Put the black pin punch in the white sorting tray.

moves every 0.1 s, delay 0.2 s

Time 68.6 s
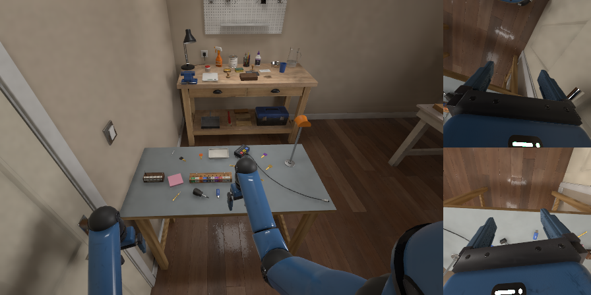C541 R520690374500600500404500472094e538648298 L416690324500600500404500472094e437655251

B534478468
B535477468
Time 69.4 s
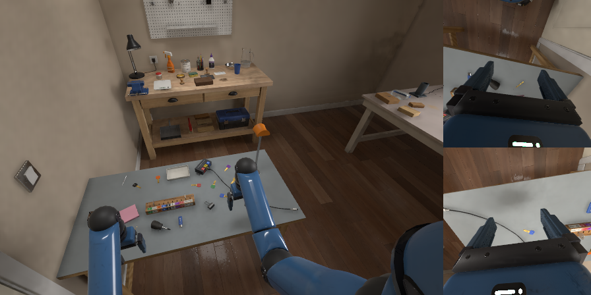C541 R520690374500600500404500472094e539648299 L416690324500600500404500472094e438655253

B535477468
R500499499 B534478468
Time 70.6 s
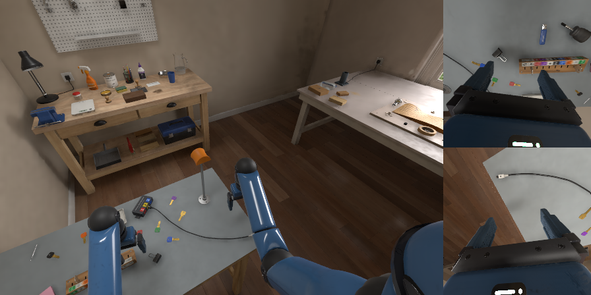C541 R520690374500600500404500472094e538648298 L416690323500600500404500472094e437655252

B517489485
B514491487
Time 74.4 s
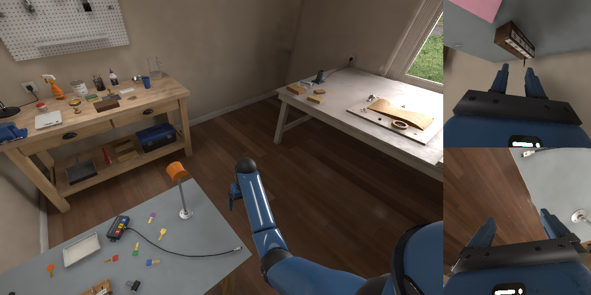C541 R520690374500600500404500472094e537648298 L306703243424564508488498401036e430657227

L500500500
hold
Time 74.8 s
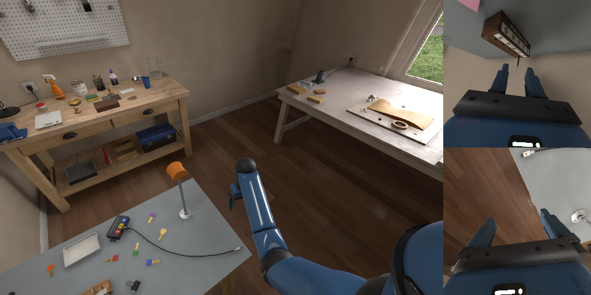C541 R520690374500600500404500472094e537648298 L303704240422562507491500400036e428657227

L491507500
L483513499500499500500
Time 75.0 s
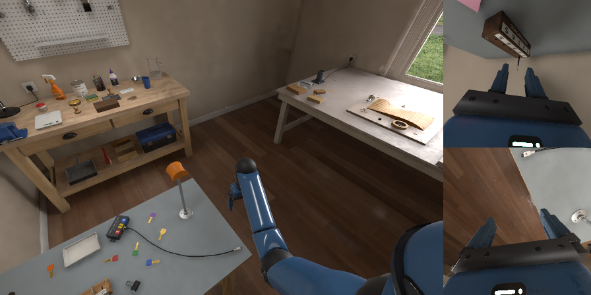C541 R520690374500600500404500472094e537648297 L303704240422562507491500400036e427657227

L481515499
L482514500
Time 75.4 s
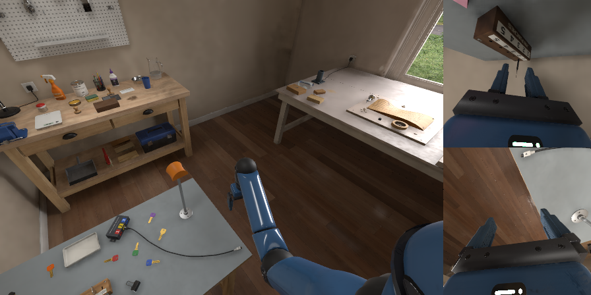C541 R520690374500600500404500472094e537648298 L297709240421562506492500400036e421655228

L496503500
hold
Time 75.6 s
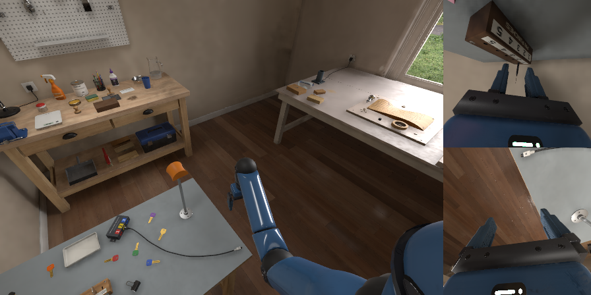C541 R520690374500600500404500472094e538648297 L294711240421562506492500400036e417654229

hold
L501500500500500500464
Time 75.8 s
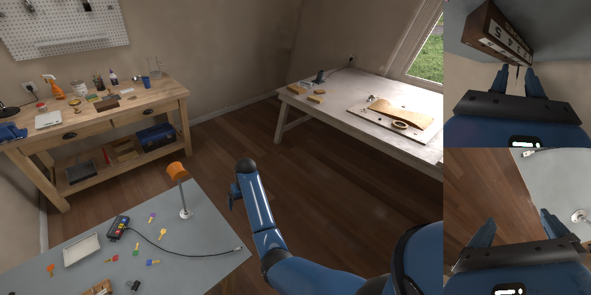C541 R520690374500600500404500472094e538648298 L292712240421562506492500400036e415654229

hold
hold
hold
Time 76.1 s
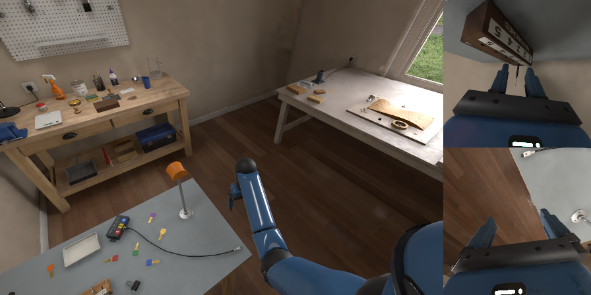C541 R520690374500600500404500472094e537648298 L292712240421562506492500400036e415654229

L500500500
hold
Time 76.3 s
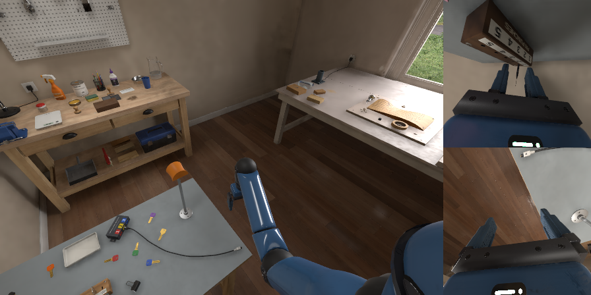C541 R520690374500600500404500472094e537648298 L292712240421562506492500400029e415654229

hold
hold
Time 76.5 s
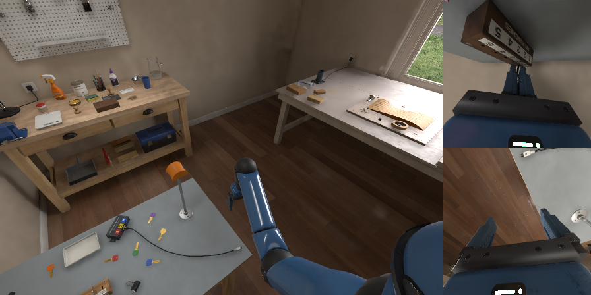C541 R520690374500600500404500472094e537648298 L292712240421562506492500400004e415654229

L500499500
L500494500
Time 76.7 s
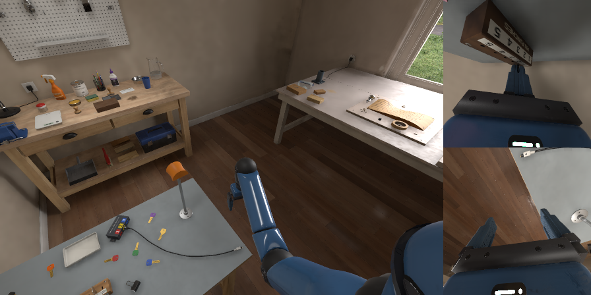C541 R520690374500600500404500472094e537648298 L292712240421562506492500400003e415654229

L500488500
L500481500
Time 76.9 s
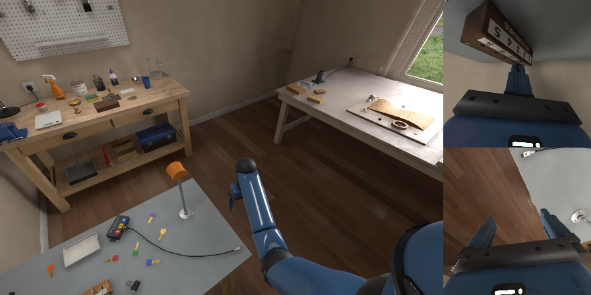C541 R520690374500600500404500472094e537648298 L292712240422562506492500400003e415654229

L500477500
L500475500
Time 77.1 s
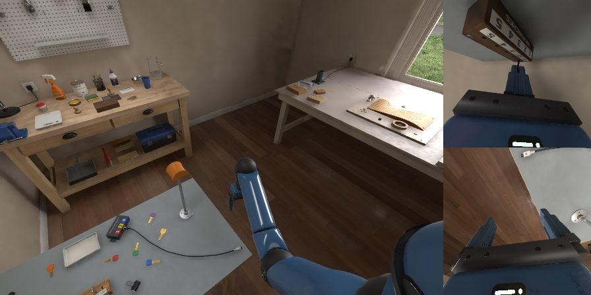C541 R520690374500600500404500472094e538648298 L292709240422562506492500400003e416654229

L500477500
L500487500
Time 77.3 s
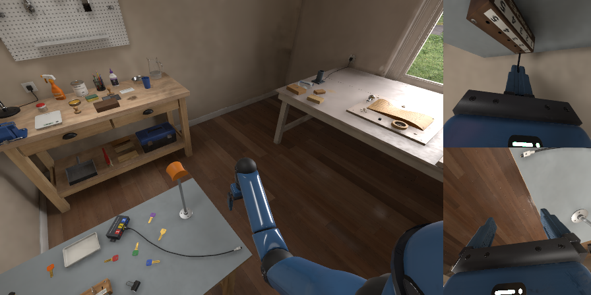C541 R520690374500600500404500472094e537648298 L292702240421562506492500400003e417654228

hold
hold
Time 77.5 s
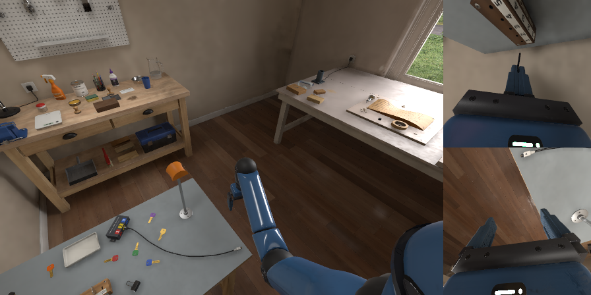C541 R520690374500600500404500472094e537648298 L292699240421562506492500400003e417655228

L504498508503497498500
L510496516506493495500
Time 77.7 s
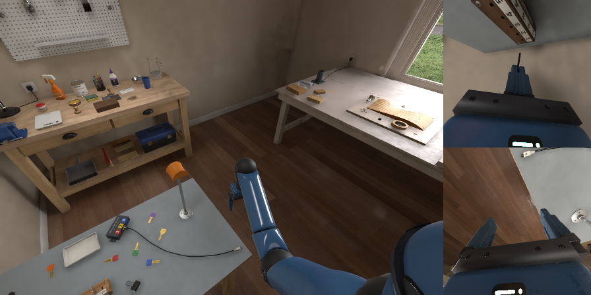C541 R520690374500600500404500472094e537648298 L292699240421562506492500400003e418655228

L514495523507490492500
L516495526509488491500
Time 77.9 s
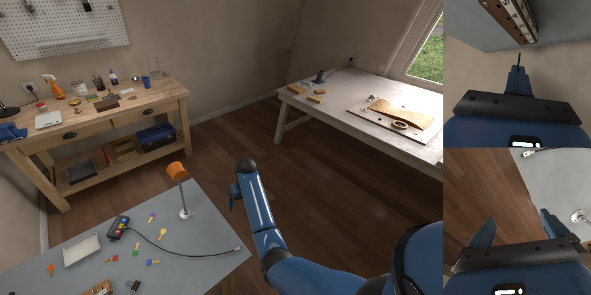C541 R520690374500600500404500472094e538648298 L294698243423563505496503400003e418655229

L516495528509488491500
L516496528509488491500
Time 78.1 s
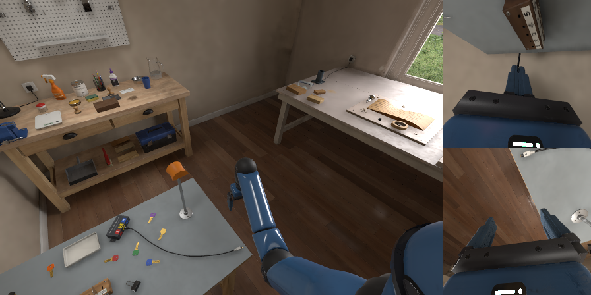C541 R520690374500600500404500472094e537648298 L298697250428569502507511401003e418655231

L516497528510488491500
L517498528510488491500
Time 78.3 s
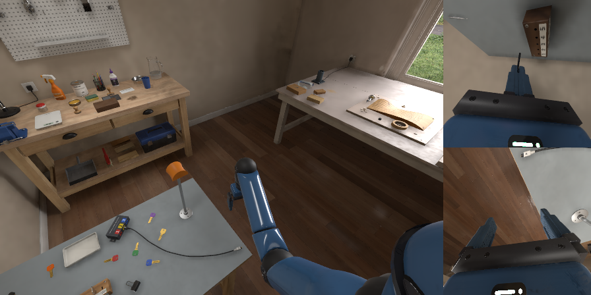C541 R520690374500600500404500472094e537648297 L301696254431573501515515402003e418655232

L517498528509488490500
L517498528509488490500
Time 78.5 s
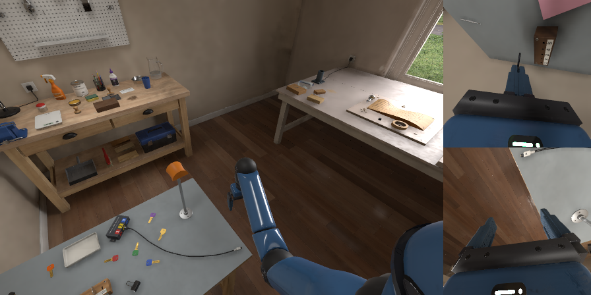C541 R520690374500600500404500472094e537648297 L304696261436577501525522406003e418654234

L517499528510488491500
L517500528510489491500
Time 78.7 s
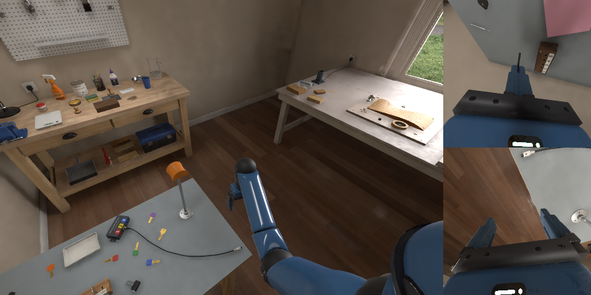C541 R520690374500600500404500472094e537648298 L309695269444583500539527412003e416653237

L517500529509489491500
L517500529509488490500
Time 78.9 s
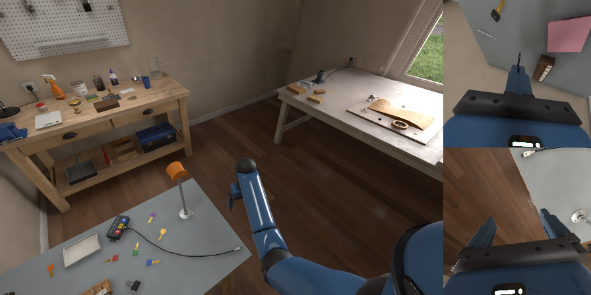C541 R520690374500600500404500472094e537648297 L312695273448585501546530416003e415653238

L517500529510488490500
L517500529510488491500
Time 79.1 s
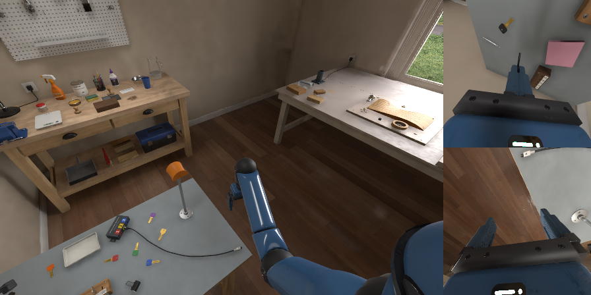C541 R520690374500600500404500472094e537648298 L316695280454589503555531423003e414652241

L517501528509488491500
L517501529509488491500
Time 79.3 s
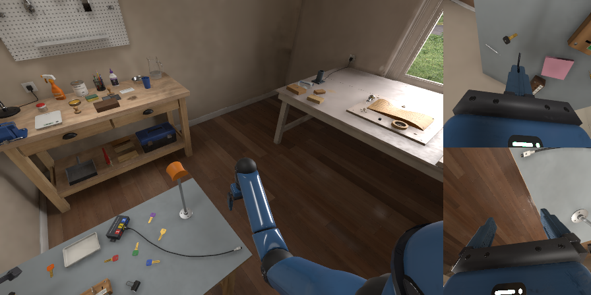C541 R520690374500600500404500472094e537648298 L321695288461592506567533433003e412651244

L517501529510488491500
L517502530510489491500
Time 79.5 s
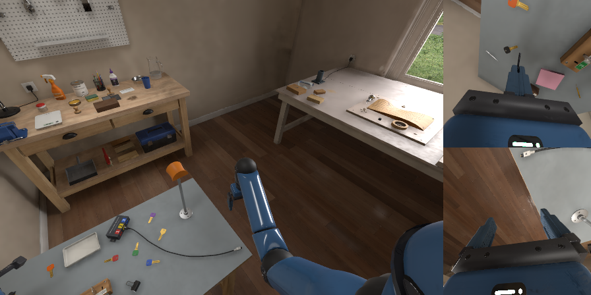C541 R520690374500600500404500472094e537648298 L323695293465593508573532440003e411650245

L517503529509489491500
L517504529509488491500
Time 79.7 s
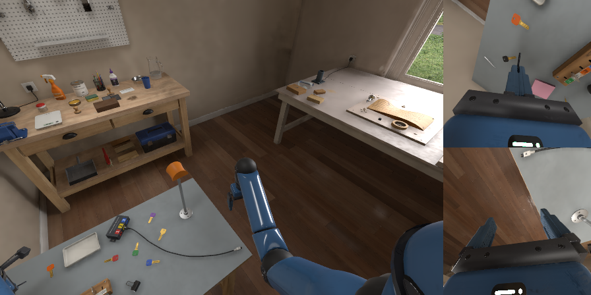C541 R520690374500600500404500472094e537648297 L327696299471595512580531450003e410649247

L517505530510488491500
L517506530510488490500
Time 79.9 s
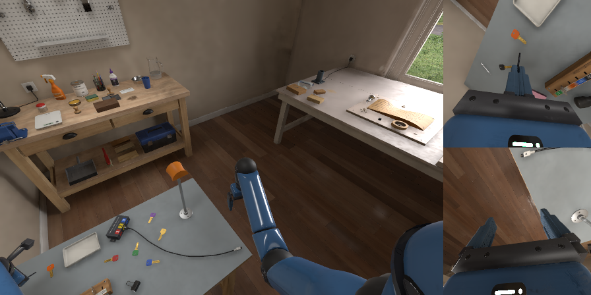C541 R520690374500600500404500472094e537648298 L332697308477596518588528462003e410648250

L517507529510488491500
L517509530510488491500
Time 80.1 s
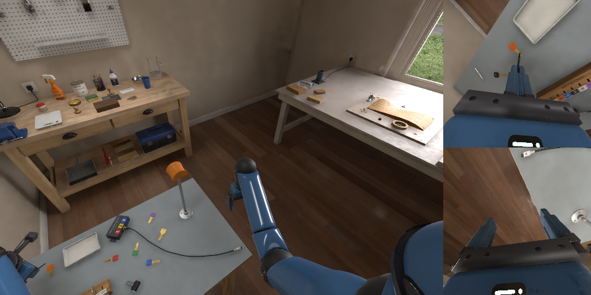C541 R520690374500600500404500472094e537648297 L336699314483596523593523472003e409647252

L517512530510488491500
L516514530510488491500
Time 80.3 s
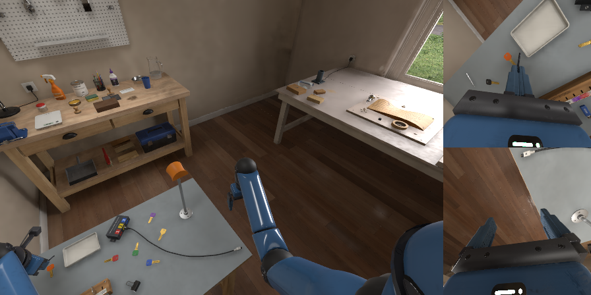C541 R520690374500600500404500472094e537648297 L339700319486595527596520480003e409647253

L516516529509488491500
L516516528509489491500
